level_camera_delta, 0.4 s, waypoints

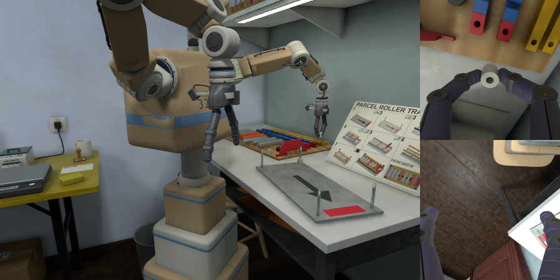R 26 182 652, 0 100 0, 49 0 87, 126, tips 0 -74 146, 0 74 147. L 543 336 1400, 1 100 0, 73 -1 68, 15, tips 0 16 145, 0 -16 146. Base. Camera 428, -1 24 97, 100 3 0

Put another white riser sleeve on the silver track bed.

R500500500500500500500i500500500 L495450442500500501485t500492497i500512495 B500500500
